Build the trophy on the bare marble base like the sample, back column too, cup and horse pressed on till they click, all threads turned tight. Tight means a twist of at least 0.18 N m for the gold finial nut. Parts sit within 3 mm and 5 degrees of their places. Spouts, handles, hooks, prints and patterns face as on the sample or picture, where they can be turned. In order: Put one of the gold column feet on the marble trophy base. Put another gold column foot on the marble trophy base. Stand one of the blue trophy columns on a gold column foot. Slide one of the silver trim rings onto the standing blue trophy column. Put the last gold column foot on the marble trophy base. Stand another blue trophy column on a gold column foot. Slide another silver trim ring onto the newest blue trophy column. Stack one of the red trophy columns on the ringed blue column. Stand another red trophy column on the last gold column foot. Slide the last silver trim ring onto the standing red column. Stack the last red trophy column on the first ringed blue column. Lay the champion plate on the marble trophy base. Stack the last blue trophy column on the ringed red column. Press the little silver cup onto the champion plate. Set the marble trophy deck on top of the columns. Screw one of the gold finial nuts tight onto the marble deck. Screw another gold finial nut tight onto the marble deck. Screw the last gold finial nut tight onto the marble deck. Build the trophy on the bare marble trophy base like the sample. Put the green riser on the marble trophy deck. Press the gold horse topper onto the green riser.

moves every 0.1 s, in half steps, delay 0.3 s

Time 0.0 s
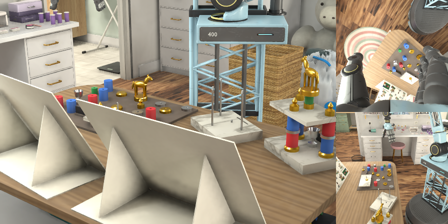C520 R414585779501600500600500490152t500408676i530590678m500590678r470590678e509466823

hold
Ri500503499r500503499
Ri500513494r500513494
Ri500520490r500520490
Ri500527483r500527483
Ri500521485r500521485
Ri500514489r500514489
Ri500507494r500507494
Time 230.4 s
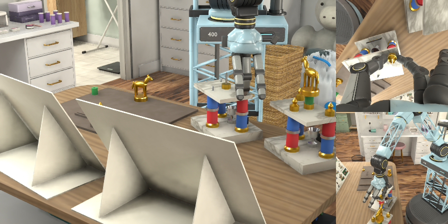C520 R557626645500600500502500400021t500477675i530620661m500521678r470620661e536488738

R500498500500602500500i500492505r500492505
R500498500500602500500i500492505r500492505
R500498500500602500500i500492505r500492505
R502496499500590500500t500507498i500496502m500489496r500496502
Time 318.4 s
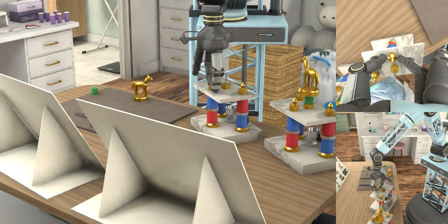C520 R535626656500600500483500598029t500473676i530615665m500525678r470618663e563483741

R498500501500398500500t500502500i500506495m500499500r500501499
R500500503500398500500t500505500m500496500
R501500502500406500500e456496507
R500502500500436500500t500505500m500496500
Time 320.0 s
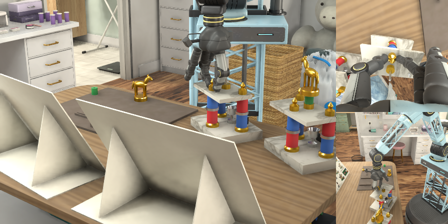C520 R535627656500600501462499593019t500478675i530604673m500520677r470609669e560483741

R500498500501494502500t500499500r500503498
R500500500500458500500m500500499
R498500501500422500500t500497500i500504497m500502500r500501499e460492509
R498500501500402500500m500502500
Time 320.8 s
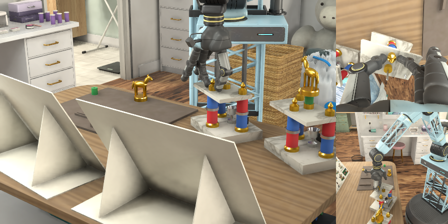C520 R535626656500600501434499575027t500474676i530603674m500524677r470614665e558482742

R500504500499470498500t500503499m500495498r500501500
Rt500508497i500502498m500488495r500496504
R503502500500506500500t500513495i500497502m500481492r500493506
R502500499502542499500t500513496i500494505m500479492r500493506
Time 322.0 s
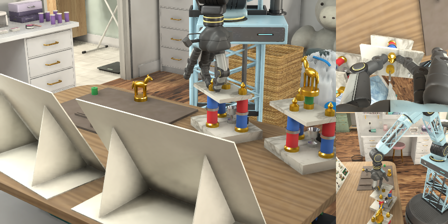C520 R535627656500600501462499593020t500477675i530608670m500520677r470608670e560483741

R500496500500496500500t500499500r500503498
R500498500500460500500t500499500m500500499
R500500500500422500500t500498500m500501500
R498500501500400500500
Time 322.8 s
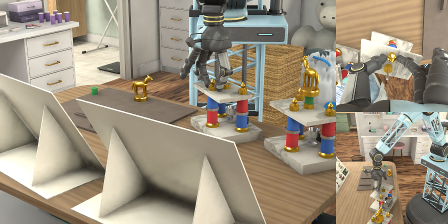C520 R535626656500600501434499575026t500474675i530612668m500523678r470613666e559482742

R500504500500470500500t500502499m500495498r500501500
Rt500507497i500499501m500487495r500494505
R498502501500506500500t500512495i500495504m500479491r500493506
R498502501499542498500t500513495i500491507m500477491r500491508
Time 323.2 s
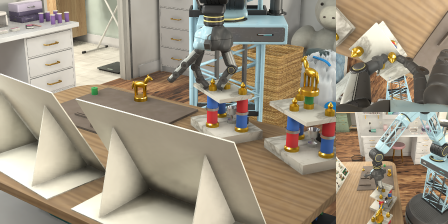C520 R535626656500600501404499528022t500477676i530623659m500522678r470625657e551482743

R500500500500578500500i500491507m500479492r500494505
R500500500500598500500i500492506r500495504
R500500500500602500500i500492505r500495503
R500500500500602500500i500493505r500496502
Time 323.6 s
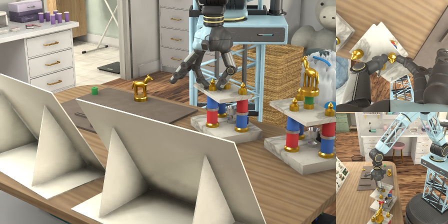C520 R535627656500600501410500544019t500477675i530616664m500520677r470615666e552482743

R500500500500596500500t500510497i500497502m500485495r500499501
R500498500500564500500t500503499i500502499m500495498r500502499e523502496
R500496500500530500500t500499500i500503498m500501500
Ri500505496r500501499
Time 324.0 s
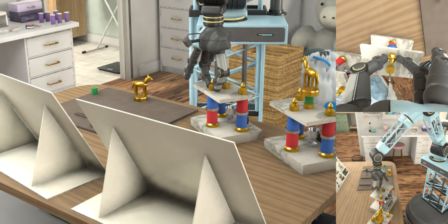C520 R535627656500600501462499593019t500478675i530608670m500520677r470608670e560483741

R500498500501496502500t500499500
R500498500501460502500i500503498m500500499
R500500500500422500500t500498500i500503498m500502500
R498500501500400500500
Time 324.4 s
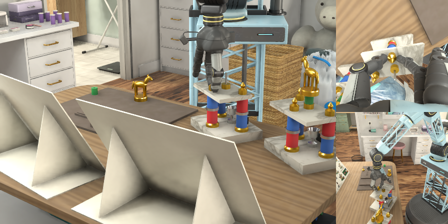C520 R535626656500600501483499599023t500476675i530609670m500522678r470610669e564483741

R498500501500398500500t500501500i500515487r500514489
R502500499500398500500t500504500i500515488e453496510
R500500500500404500500
R498502501499436498500t500504500
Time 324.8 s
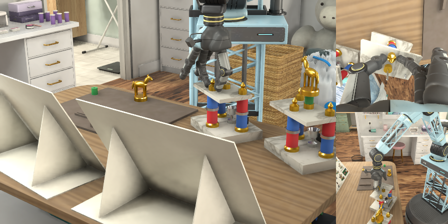C520 R535626656500600501434499575026t500474676i530610669m500524678r470611668e559482742

R501502502499470498500t500502499m500497499
R501502502500492500500t500507497i500497503m500488496r500497502
R498502501t500512495i500493506m500481493r500493506
Rt500513495i500491508m500481493r500493506
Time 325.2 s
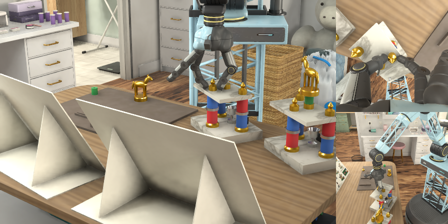C520 R535626655500600500404500528024t500477676i530625657m500524678r470624657e551482743

Ri500492506m500481493r500492506
Ri500492506r500492506
Ri500493505r500492506
Rr500492505
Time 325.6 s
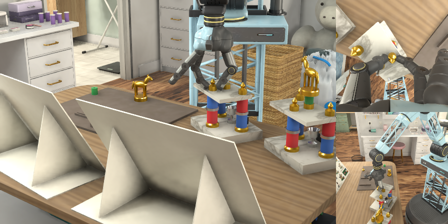C520 R535627656500600501404500526019t500478675i530619662m500521677r470619662e550482743

hold
R500500500500506500500
R500500500500540500500i500502499r500495503
R500500500500578500500r500493504
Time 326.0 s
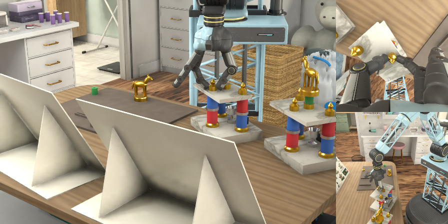C520 R535627656500600501404500527019t500478675i530606671m500521677r470607670e550482743

R500498500500598500500
R500498500500602500500
R500500500500602500500
R500498500500596500500t500510497m500486495
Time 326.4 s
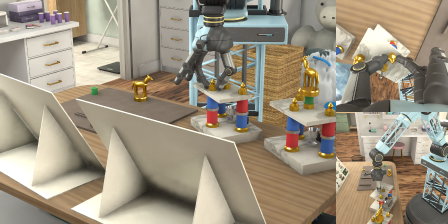C520 R535627656500600501414500552019t500478675i530607671m500520677r470602673e554482742

R500496500500564500500t500503499m500495499
R500496500500530500500t500498500m500502500r500501500
hold
R500498500500496500500t500499500m500501500
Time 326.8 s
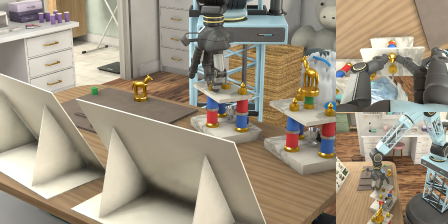C520 R535627656500600501470499595016t500479675i530608670m500519676r470599675e563483741

R500498500500460500500t500499500m500501500r500499500e477496504
R498500501500422500500t500499500
R497500500500402500500
R500500500500398500500t500499501i500517487m500500501r500526482
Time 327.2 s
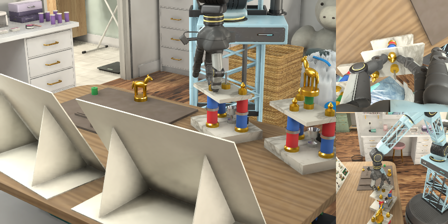C520 R535626656500600501480499598023t500476675i530608670m500523677r470600675e564483741

R503500500500398500500t500499501m500497501
R501500502500404500500
R500502500500434500500m500495500
R500502500500470500500t500505498i500502498m500493497r500501499
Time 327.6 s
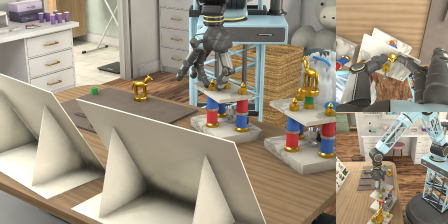C520 R535626655500600501428499569025t500475675i530612668m500523677r470605672e556482742

R500502500500492500500t500511496i500498502m500485494r500496503
R500502500500506500500t500515495i500494505m500479491r500492507
R502500499499540498500i500492507r500492506e507500499
R502500499499578498500t500513496i500491507m500480492r500492506
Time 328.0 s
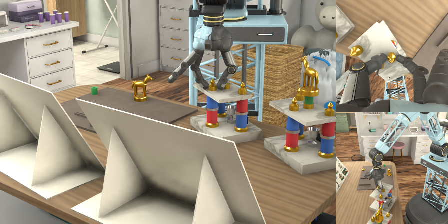C520 R535626656500600501404499527022t500475676i530622660m500521678r470624658e551482743

R503498500500598500500i500493505r500492506
R503500500500600500500i500495503r500492505
R502500499500600500500i500497502r500492505
R499500498500600500500i500495503m500479492r500493504
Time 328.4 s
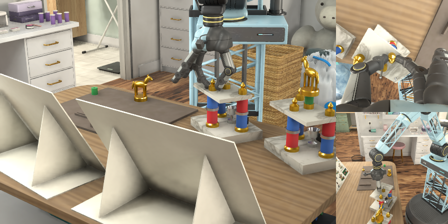C520 R535627656500600500419500559016t500479675i530613667m500518677r470614666e553482742

R500502500500574500500i500494503r500492504
R500502500500534500500
R500502500i500496502r500494503
Ri500494503r500494503
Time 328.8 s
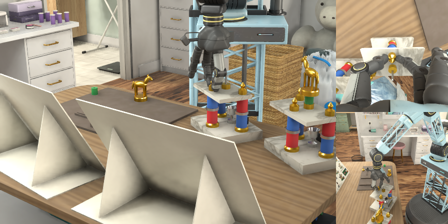C520 R535626656500600500476500597018t500479675i530607671m500520678r470605672e562483741

hold
hold
R500502500t500508497m500486494r500499500
R500500500501500502500t500502499i500502499m500496499r500501499
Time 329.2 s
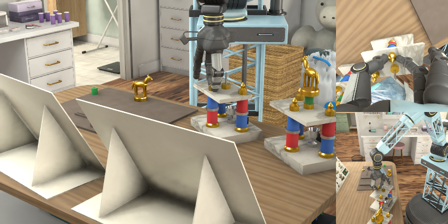C520 R535626656500600500483500599018t500479675i530600674m500520678r470597676e564483741

Rt500499500m500501500r500502499
R500500500500494500500
R498500501500460500500t500499500e476496503
R498500501500424500500t500499500m500500499
R498500501500404500500t500496500m500503500
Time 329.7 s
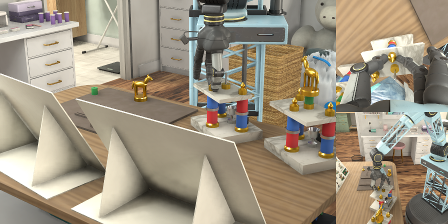C520 R535626656500600501483499599020t500478675i530598675m500521678r470595676e565483741

R500500500500400500500t500496500m500504500
R500502500500418500500t500504499i500524484m500491498r500526483
R500504500500456500500t500512497i500517489m500480494r500520488
Rt500499500i500519486m500500501r500522484
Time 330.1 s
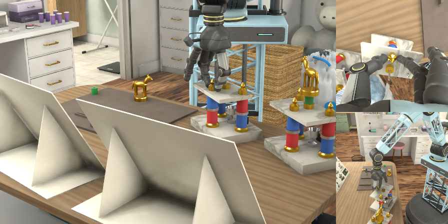C520 R535626656500600501442499581025t500475675i530599674m500523678r470597675e559482742

Rt500501500i500508493m500496499r500509493
Rt500507498i500500499m500486495r500501500
Rt500514495i500493506m500475489r500493506
R500500500500518500500t500515494i500492506m500475489
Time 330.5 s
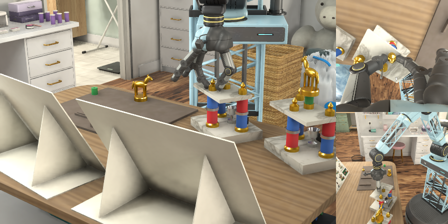C520 R535626656500600501416499554020t500477675i530617664m500520677r470616664e554482742

R500500500500556500500t500515494i500492506r500492506
R502500499500586500500t500514495i500492506r500492506
R502500499500598500500i500492505m500477490r500492505e536506492
R502500499500598500500i500492505r500492505
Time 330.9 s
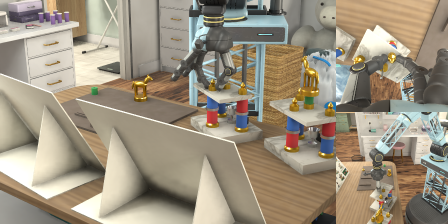C520 R535627656500600501418499558016t500479674i530617664m500518677r470617664e555482742

R500500500500570500500i500493504r500494504
R500502500500532500500i500493504r500493504
R500502500
Ri500495502r500498501
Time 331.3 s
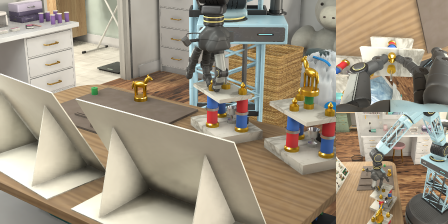C520 R535627656500600501470499595018t500478675i530606671m500519677r470607670e562483741

Rr500498501
Ri500497501r500498501
Ri500497501
hold
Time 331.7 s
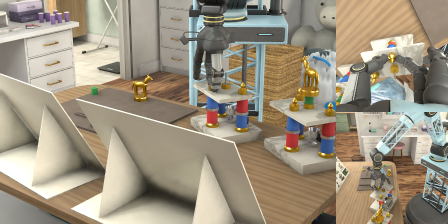C520 R535626656500600501483499599019t500478675i530599675m500520677r470601674e564483741

Rt500513495m500478491r500499500
R500500500t500505498i500501500m500491497
R500498500t500499500m500500501r500501500
Rm500501500
R500498500500498500500
R500500500500468500500t500499500m500500499
R500500500500430500500t500498500m500501499
R497500500500406500500t500497500m500502499
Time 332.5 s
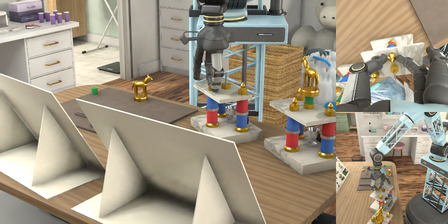C520 R535626656500600501483499599022t500476675i530597676m500522678r470600675e564483741

R497500500500400500500
R500500500500412500500t500501501i500528481m500498501r500525482
R501502502500448500500t500503501m500497501
R501504502
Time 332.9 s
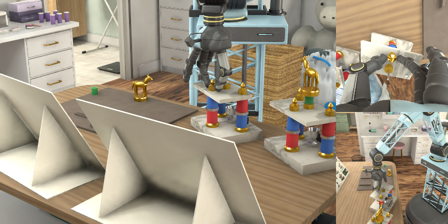C520 R535626656500600501437499578026t500474675i530597676m500523677r470600675e559482742

Rt500505500m500495500
Rt500505500m500499500
Rt500502500m500497499
R500502500500512500500t500508497i500496503m500487495r500497502
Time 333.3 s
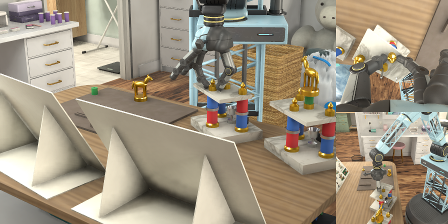C520 R535626656500600501416499554023t500476676i530623658m500522678r470623658e555482742

R498504501500548500500t500513494i500494505m500477490r500493506e512504495
R500502500500584500500t500517493i500492506m500473488r500493506
R500502500500600500500i500492506r500492506
R499500498500602500500i500492506r500492506
R495500497500578500500i500492505r500492506
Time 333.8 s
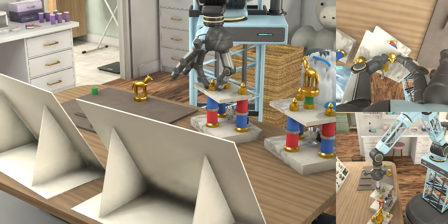C520 R535627656500600500424500565019t500478676i530621659m500521678r470621660e556482742

R493500498500540500500i500492505r500492505
Ri500492505m500474489r500492505
Ri500493504r500493504
Ri500493504r500493504
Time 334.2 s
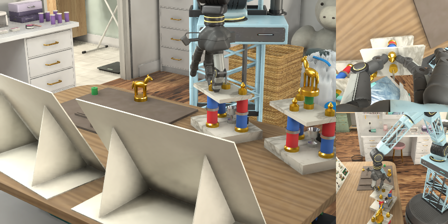C520 R536627656500600500474500597019t500478675i530613666m500520677r470613666e563483741

Ri500493504r500494503
hold
Ri500494503r500496502
Rt500515494m500475490r500496501
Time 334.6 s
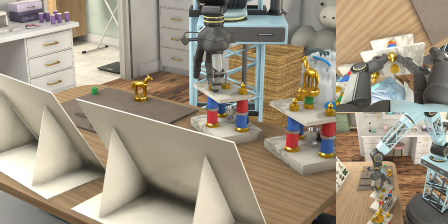C520 R535627656500600501483500599019t500478675i530602672m500520678r470603673e564483741

Rt500507498i500499500m500488496r500499500
Rt500499500i500503499m500499500r500502499
Rm500501500
hold
Rt500499500i500502499m500501500r500502499
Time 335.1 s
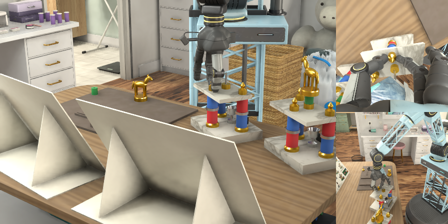C520 R535627656500600501483499599020t500478676i530596675m500521678r470597675e564483741

Rt500497500i500505497m500503500r500505498
Rt500495500m500505500
Rt500495500m500505500
Rt500497500m500503500
Rt500499500m500501500
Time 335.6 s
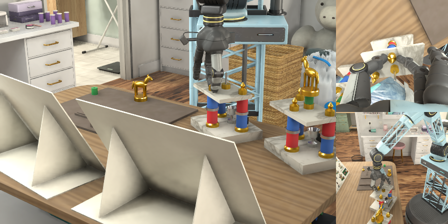C520 R535627656500600500483500599022t500476676i530599674m500522678r470600674e564483741

R500492500
R500480500
R500460500i500508496r500507495
R498442501t500499500i500513492m500501500r500512492
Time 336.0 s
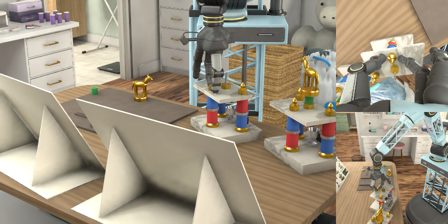C520 R535627656500600501483499599031t500472676i530604672m500526678r470604672e564483741

R494444502500498500500i500514490r500513491
R490460504500496500500i500512491r500513490
R474488507503492500500t500499500i500509493r500509492
R454506514503488500500
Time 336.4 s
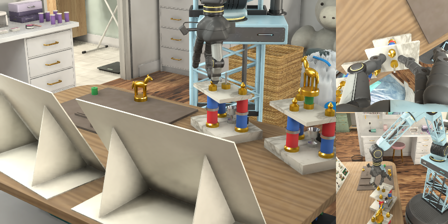C520 R535617656500600500483500599032t500472676i530613666m500526678r470613667e564480744

R426518522500482500500i500502498r500503497
R406522529500478500500r500502498e443502499
R393524533500474500500
R390526533500472500500i500503497
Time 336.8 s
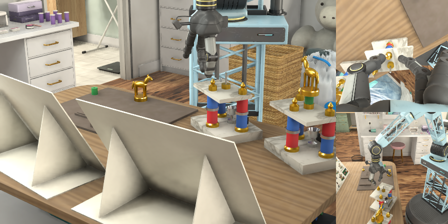C520 R528615658500600501477499597033t500471676i530624658m500527678r470623658e562479746

R392524534500472500500
R393524536500472500500
R392524534498474501500
R392524534498474501500
